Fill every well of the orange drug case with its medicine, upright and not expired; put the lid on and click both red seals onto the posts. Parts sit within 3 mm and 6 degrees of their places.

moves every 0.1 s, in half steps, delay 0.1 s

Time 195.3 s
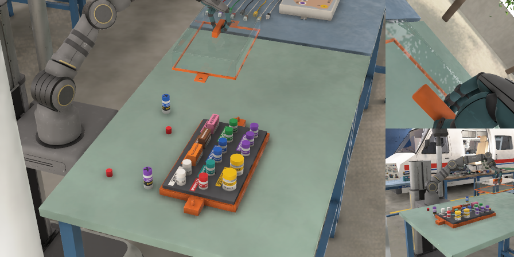C536 R519736721500600500595500469013t513526604i518551605m504552605e429707685

hold
Rt505539477
hold
Rt504539477
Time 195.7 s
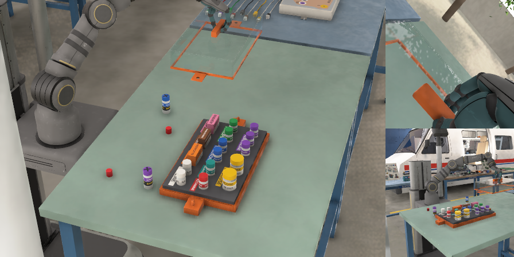C536 R519736721500600500595500469013t514525604i518551605m504551605e429707685

hold
hold
hold
R500494483
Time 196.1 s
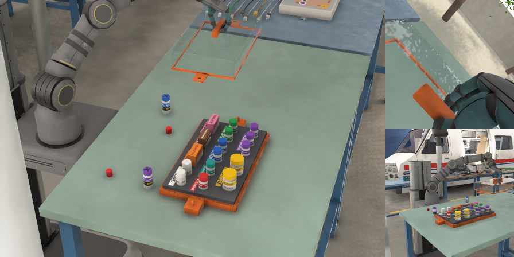C536 R519736721500600500595500469013t514526604i518551605m504552605e429707685

R500494466
R501494442
R501494420
R501494399500502500500e464452463
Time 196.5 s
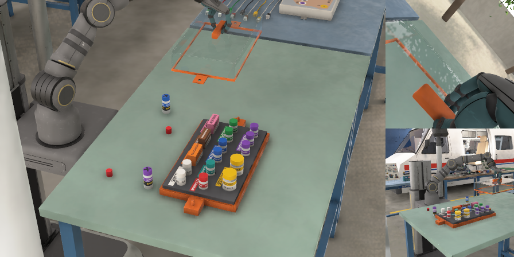C536 R520736716500600500595500469013t514526604i518551605m504552605e426703682

R502496379e464452456
R502496366
R502496356
R502496351
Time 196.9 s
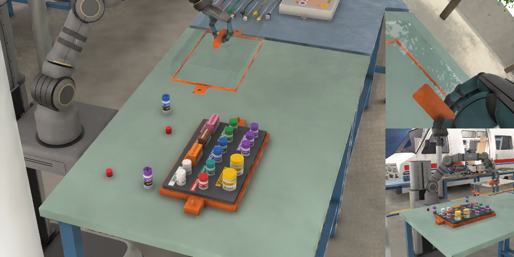C536 R520736697500600500595500469013t514526604i518551605m504552605e420695674

R502496351500502500500
R500496352
R498496353
R498494351
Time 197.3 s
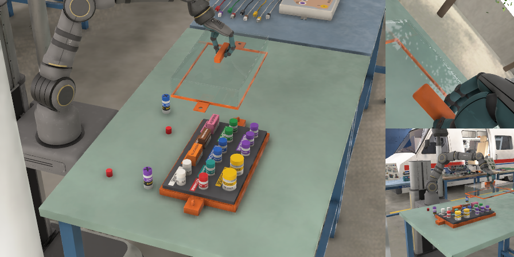C536 R521736674500600500595500468013t514526604i518551605m504552605e417690665

R496494351500502500500
R496494351
R494496352
R491496351
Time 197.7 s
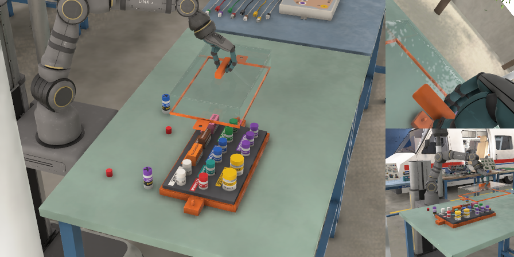C536 R520736651500600500595500467013t514526604i518551605m504552605e416688658

R490496352499502498500
R488496352
R487496355
R486496359500502500500
